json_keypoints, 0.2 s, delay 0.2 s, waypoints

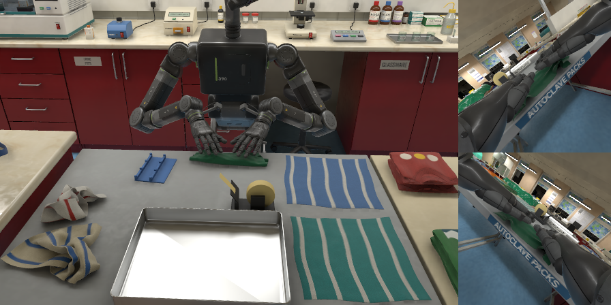R 472 -54 783, 36 23 -91, 84 35 42, 28, tips 57 104 74, 26 141 101, 4 153 102, -18 145 97, -39 119 90. L 472 69 781, 36 -22 -91, -85 34 -42, 29, tips 55 -104 74, 27 -143 97, 5 -153 102, -17 -142 101, -39 -120 88. Base. Camera 1700 85 1520, -86 -5 -51, -6 100 0
{"right": {"points": [428.6, -81.6, 891.6, 451.2, -62.7, 772.8, 491.9, -45.9, 793.1], "thumb": [56.6, 103.6, 74.4], "index": [26.3, 140.7, 100.5], "middle": [4.1, 153.3, 101.5], "ring": [-17.8, 144.6, 97.3], "little": [-39.3, 119.3, 89.6]}, "left": {"points": [428.7, 94.6, 890.0, 451.0, 76.9, 770.9, 492.6, 60.4, 791.3], "thumb": [55.3, -103.7, 74.4], "index": [26.8, -143.0, 96.8], "middle": [4.7, -152.9, 102.3], "ring": [-17.1, -141.9, 101.4], "little": [-39.4, -120.5, 88.4]}, "base": [0.0, 0.0, 0.000]}

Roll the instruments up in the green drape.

{"right": {"points": [428.5, -81.2, 889.5, 450.8, -62.5, 770.5, 492.2, -45.4, 791.2], "thumb": [55.5, 103.7, 74.8], "index": [27.1, 143.5, 97.0], "middle": [4.0, 153.3, 101.5], "ring": [-17.9, 144.6, 97.2], "little": [-39.5, 120.8, 87.1]}, "left": {"points": [428.6, 94.6, 886.0, 451.3, 76.8, 767.0, 492.4, 60.5, 787.2], "thumb": [55.4, -103.6, 74.7], "index": [26.9, -143.1, 96.7], "middle": [4.8, -152.9, 102.3], "ring": [-17.3, -145.0, 97.3], "little": [-39.9, -121.9, 85.7]}, "base": [0.6, 0.0, 0.000]}
